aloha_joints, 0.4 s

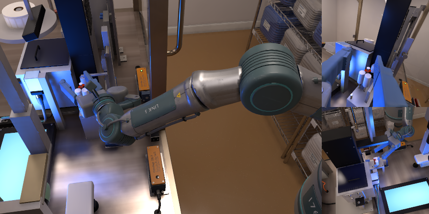R joints 16 63 67 -116 60 -41, 794 -427 266, 38 -92 -4, -92 -38 -4, 58. Torso joints 319. Camera 660 264 848, -10 -67 -73, -99 14 0
[0.287, 1.107, 1.162, -2.019, 1.040, -0.720, 0.65, 0.319]

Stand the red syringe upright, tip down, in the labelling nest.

[0.233, 1.000, 1.301, -1.985, 1.091, -0.710, 0.65, 0.319]
